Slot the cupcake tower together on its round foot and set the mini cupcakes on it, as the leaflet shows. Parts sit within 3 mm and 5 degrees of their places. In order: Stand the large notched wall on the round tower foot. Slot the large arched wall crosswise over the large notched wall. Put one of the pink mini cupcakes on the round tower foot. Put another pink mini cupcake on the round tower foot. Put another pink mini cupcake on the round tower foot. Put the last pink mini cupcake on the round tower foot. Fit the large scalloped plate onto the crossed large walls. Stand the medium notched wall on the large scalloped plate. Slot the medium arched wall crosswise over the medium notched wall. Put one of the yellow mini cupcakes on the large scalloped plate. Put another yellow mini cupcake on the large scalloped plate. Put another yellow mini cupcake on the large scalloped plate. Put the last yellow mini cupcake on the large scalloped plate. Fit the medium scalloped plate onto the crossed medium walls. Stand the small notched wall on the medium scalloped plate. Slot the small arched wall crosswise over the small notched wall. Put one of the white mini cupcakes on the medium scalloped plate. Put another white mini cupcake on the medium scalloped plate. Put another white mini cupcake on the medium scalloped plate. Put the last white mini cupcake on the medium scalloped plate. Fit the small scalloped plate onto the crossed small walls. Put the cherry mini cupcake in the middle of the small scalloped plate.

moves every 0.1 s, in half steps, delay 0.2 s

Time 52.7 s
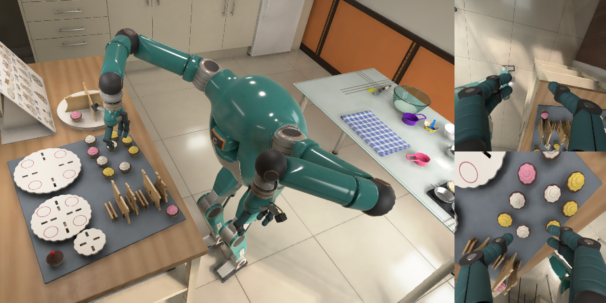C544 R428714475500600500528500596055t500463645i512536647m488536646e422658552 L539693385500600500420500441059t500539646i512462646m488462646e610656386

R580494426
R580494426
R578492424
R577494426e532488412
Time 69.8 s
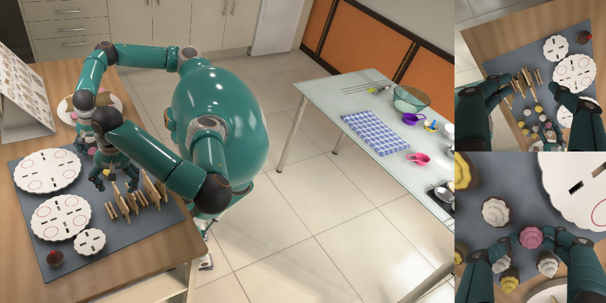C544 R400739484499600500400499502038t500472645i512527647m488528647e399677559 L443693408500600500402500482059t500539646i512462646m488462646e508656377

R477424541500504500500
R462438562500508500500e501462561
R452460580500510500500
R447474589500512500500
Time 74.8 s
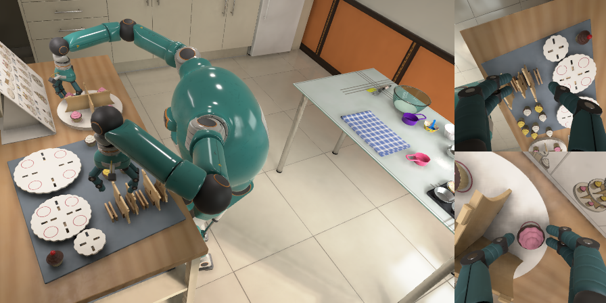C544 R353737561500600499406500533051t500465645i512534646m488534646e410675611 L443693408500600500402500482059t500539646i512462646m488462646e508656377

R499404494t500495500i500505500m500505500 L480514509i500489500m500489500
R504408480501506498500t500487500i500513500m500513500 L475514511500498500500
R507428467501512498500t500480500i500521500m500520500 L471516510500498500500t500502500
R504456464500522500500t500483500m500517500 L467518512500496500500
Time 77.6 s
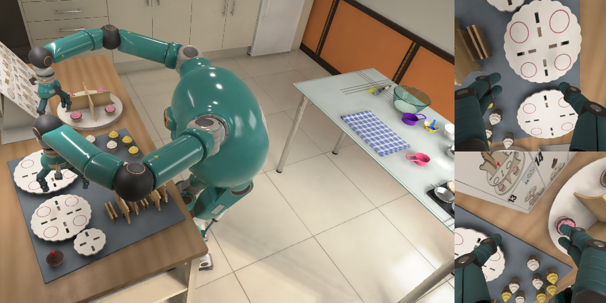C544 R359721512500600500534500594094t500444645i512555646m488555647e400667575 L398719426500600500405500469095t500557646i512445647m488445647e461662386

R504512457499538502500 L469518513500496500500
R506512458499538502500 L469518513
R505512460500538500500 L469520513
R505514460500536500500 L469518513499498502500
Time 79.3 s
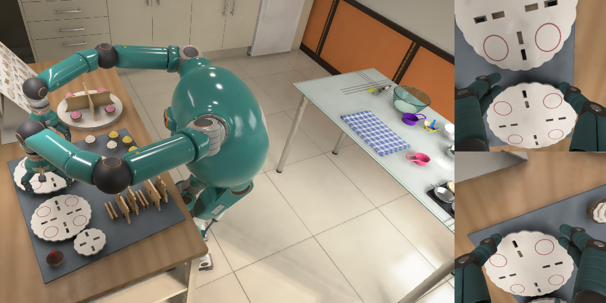C544 R363732483500600500595500530094t500444645i512555646m488555647e402673548 L381732433500600500406500465095t500557646i512445647m488445647e445670396

R500532500 L498532509
R500530500 L499530504
R501526498 L499526502
R501516496 L497518503
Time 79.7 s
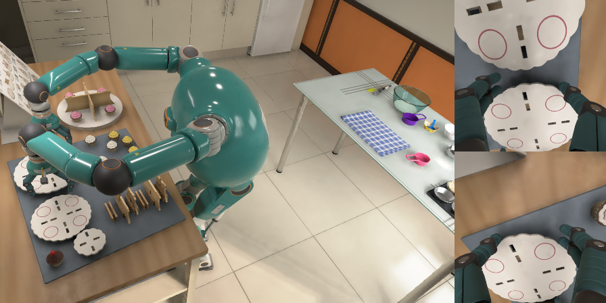C544 R363737483500600500595500530094t500444645i512555646m488555647e402676547 L380737434500600500406500465095t500557646i512445647m488445647e445672397

R501508493 L496508507
R500504490 L497502510
R502500488 L495500512
R504500485 L494500513
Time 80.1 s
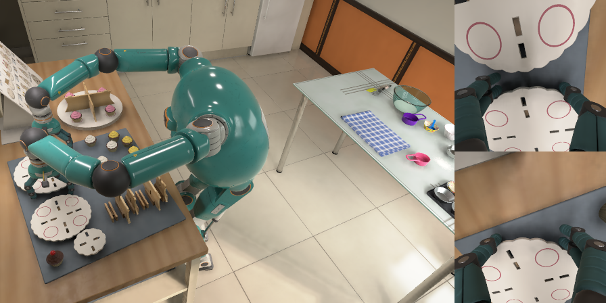C544 R364741483500600500595500530094t500443645i512555646m488555647e402678547 L380740435500600500407500465095t500557646i512445647m488445647e444674397

hold
Lt500498500
Lt500497500
Lm500501500
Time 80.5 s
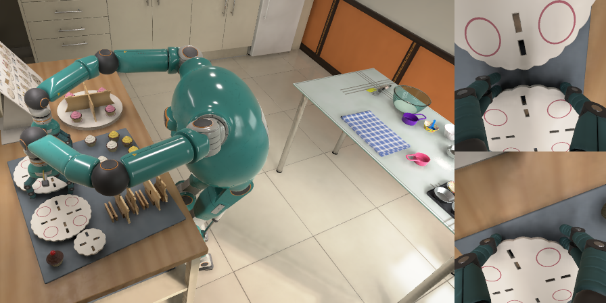C544 R363741482500600501596500529095t500443645i512555646m488557646e402678545 L380741436500600500407500463097t500558645i512445647m488443647e443674398

R506494489 L498494512t500497500
R506476489m500498501 L498474512m500502500
R506450489m500497501 L498450512t500496500e498472506
R506424489 L497424513e499462507
R508410494 L499410517e500458510
R508404506 L499404530m500502500
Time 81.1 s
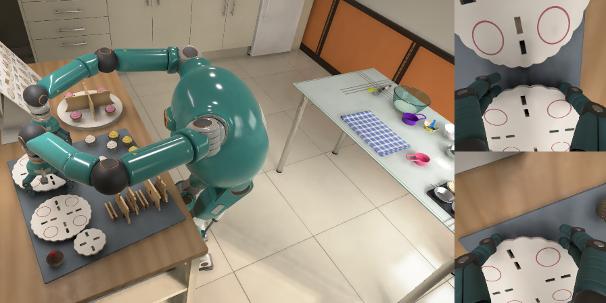C544 R363736482500600501596500529095t500443645i512555646m488557647e402676545 L379736435500600500407500463097t500558645i512445647m488444647e444671398

R508410525 L500408547t500496501
R513432550497500500500e492456563 L501430574503506500500m500503500
R515454572e490464590 L502452595502508501500
R516476584498500499500m500497500 L503476606t500495501
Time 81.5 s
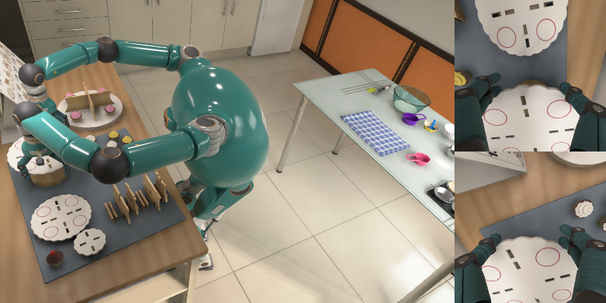C544 R364718486500600501596500529095t500443645i512555646m488556647e403666549 L380718439500600500407500463096t500558645i512445647m488443646e443663400

R515490588498500499500 L503490612502506501500
R515500588498500499500 L503498612503508500500m500504501
R518500588497502500500 L503498612
R518500588 L505498613502508501500
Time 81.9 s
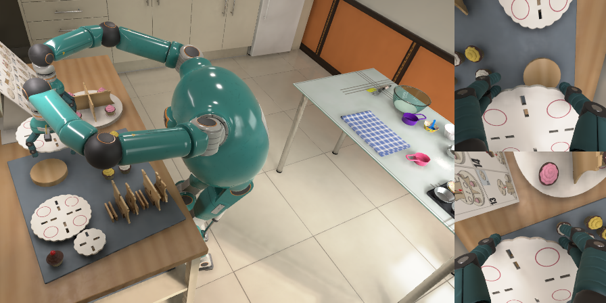C544 R365712502500600501596500527096t500442645i512555646m488556647e401661570 L381712455499600499406499465096t500557645i512445647m488443646e437660409

R517498589498500499500 L505498613
R517500589498500499500t500502501m500498500 L505498613503506500500m500505501
R515500588 L505500613503506500500
R517502587498500499500 L505498613502508501500m500506501
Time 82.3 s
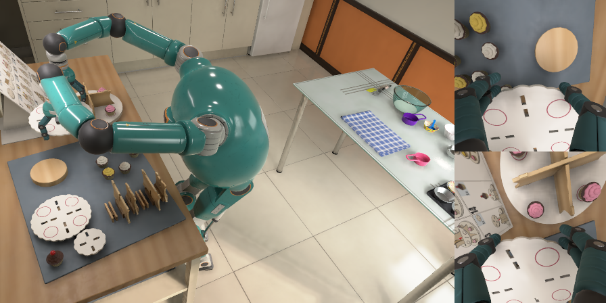C544 R368713526499600500597500524096t500442645i512555646m488555647e404661591 L382712478499600499405499468096t500557646i512445647m488443646e430660422

R517500587t500503500 L506498612e478492589
R517500587498500499500 L506500612503506503500e484492588
R515500588t500503500 L505500613503506503500t500495500m500507500
R514500587499498502500t500503500 L506498614
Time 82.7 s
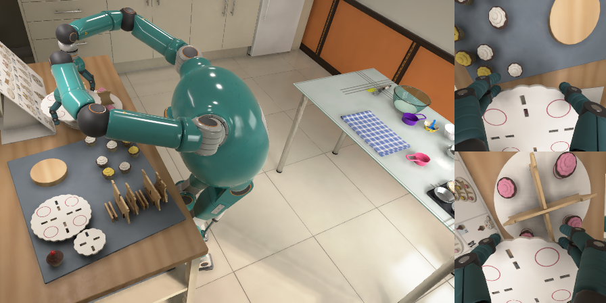C544 R370713547500600500598500522096t500442646i512555646m488555647e412662609 L383713499500600499405499470096t500557646i512445647m488443647e425659438

R517504587499500502500t500504500 L506502612503506500500
R516512578 L507510604m500507501
R513522566498498499500 L504522592503506503500m500508501
R509530536t500504501m500498500 L503532562t500495501
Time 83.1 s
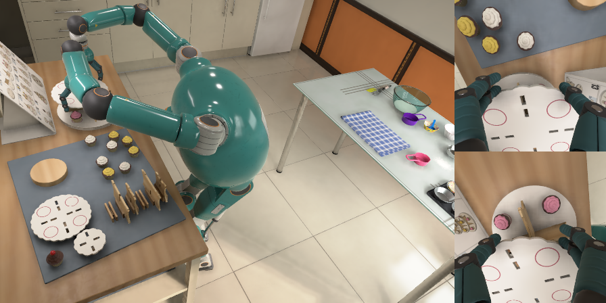C544 R373714568499600500598501519096t500442645i512555646m488555646e423661624 L384714520500600499404499472096t500557645i512445647m488443646e423659457

R505532509 L502532535
R505522491 L500520518
Lm500509501
L501498514
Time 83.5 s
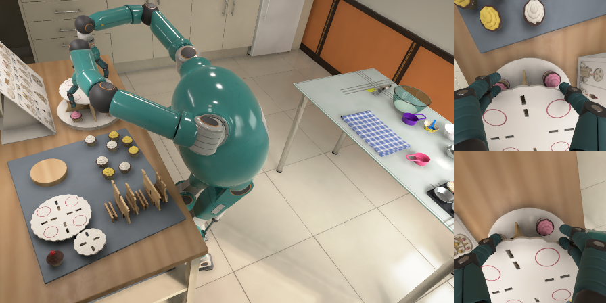C544 R374720580500600500598501518096t500443645i512555646m488556646e430663631 L385720532499600499404499474096t500557645i512445647m488443646e423663468

Rt500505501m500498501
hold
Rt500505500
R504502485 L500500513m500510502
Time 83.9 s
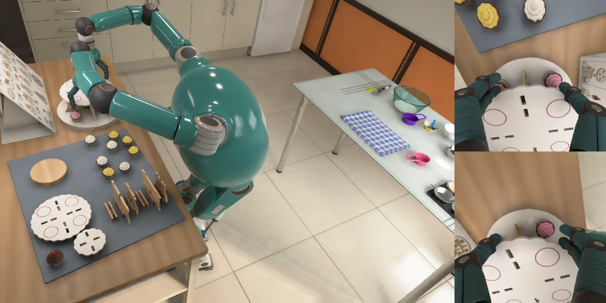C544 R374721580499600500598501518096t500443646i512555646m488556647e430663631 L385721532499600499403499474096t500557646i512445647m488443646e423664468

R504508485500494500500e498492496 L503508513
R503512484e494498495 L504514514503500500500
R503510484e494502495 L503512513m500510501
R504512485 L500510513m500510501
R504512485 L500510513
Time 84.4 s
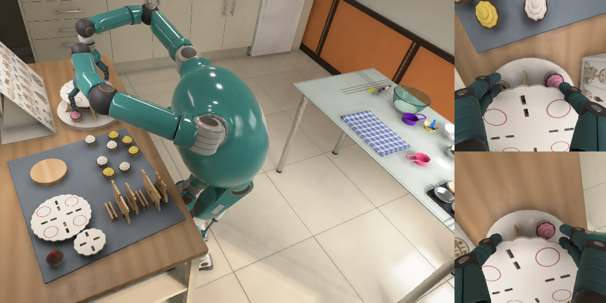C544 R374723580499600501598501518095t500443645i512555646m488556647e430663631 L385723532499600499404499473096t500557646i512445647m488443647e423665467

R501506486499494502500m500496500 L500504513503502503500
Lm500511501
R504500485 L500500513m500511500
hold
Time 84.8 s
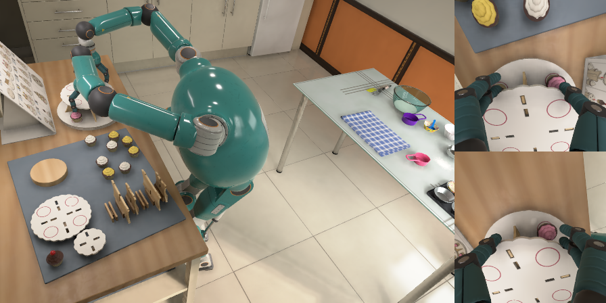C544 R374725580499600501598501518095t500443645i512555646m488557647e429663630 L385725532499600499404499473096t500557646i512445647m488444647e422666467

Lt500494500
R503500487 L501498511
R502500491t500504501 L502498507
R501500496 L500498503m500510501
R501500498 L501498498
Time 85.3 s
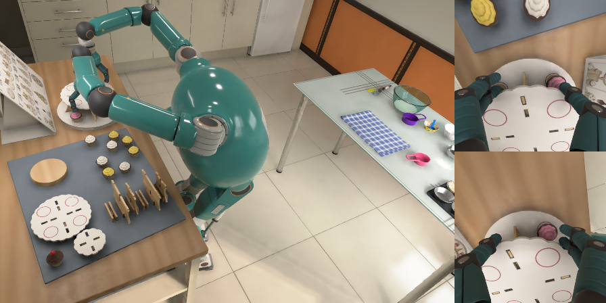C544 R374726580499600501598501519095t500443645i512555646m488556646e429663630 L386726532499600500404499473095t500557645i512445647m488445646e422666466

R501500506 L502498494t500494501
R499500514 L503498487m500507501
R497500516 L504498485t500497501m500503501
Rt500499500m500502500 L503498490t500502500m500497500
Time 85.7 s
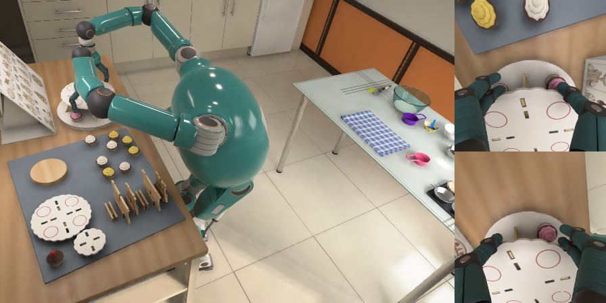C544 R374726581499600500598501520093t500445646i512555646m488554647e430663631 L386726531498600501403499474090t500554645i512445647m488450647e422666465

R500498503t500497499 L501500496t500504500m500493500
Lt500504499m500492499
Lt500503499
R500494500t500499500m500501500 L500492500
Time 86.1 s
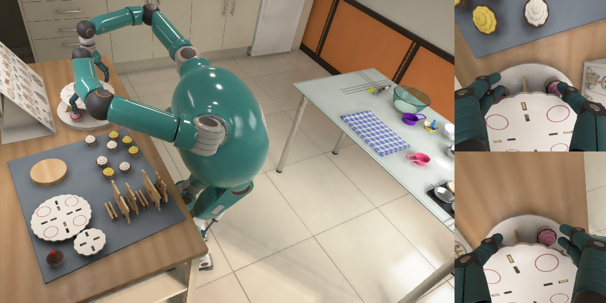C544 R373725583499600500598501521092t500445646i512555646m488554647e431663632 L387725529498600501403499474089t500554646i512445647m488450647e422666462

R500474500499500502500e503498503 L500474500499500502500t500501500e509476505
R500452500499500504500e505492504 L500454500499500504500e516454508
R499442502e506484499 L502440501e524442512
R502450501e502484494 L503450500e525450513
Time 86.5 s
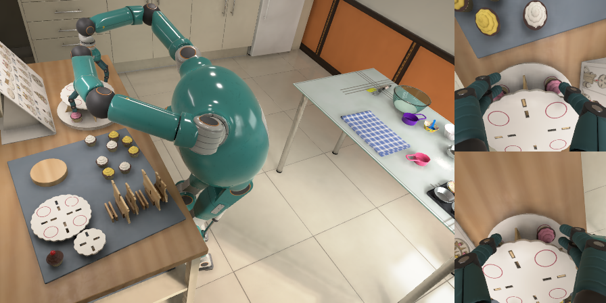C544 R373721583498600500598502521095t500443645i512555646m488555647e431663632 L386721529497600500403498474095t500557645i512445647m488445647e422664462

R500456500e504486493 L498456499e527456517
R500478500e502492488 L500480500500500497500e529470521
R500502500501500496500e499504489 L500502500501500496500e523488519
R500516500e495512491 L500514500e508504509
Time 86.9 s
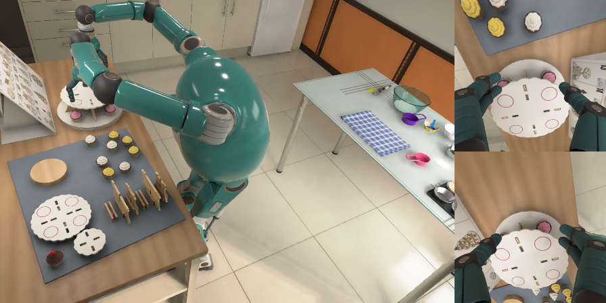C544 R373710583497600500598503521095t500443646i512555646m488555647e432660631 L386710529497600500404497474095t500557645i512445647m488444647e428652465

hold
hold
hold
L517486473t500497500i500502500m500503500
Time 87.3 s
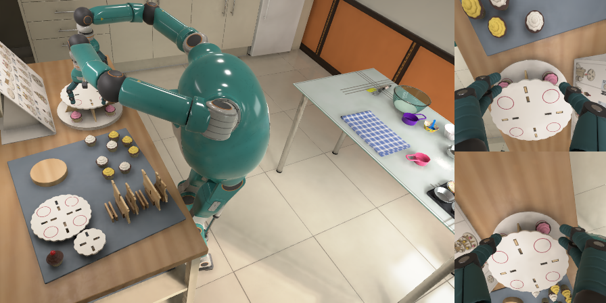C544 R373713583499600500598501521095t500443646i512555646m488555647e432661630 L386712529499600501403499474095t500557645i512445647m488444647e431652468

R500498500 L532480443t500488500i500510500m500511500
L541476419500502500500t500488500i500511500m500512500
L547474415t500491500i500511500m500512500
L550472412t500495500i500510500m500505500
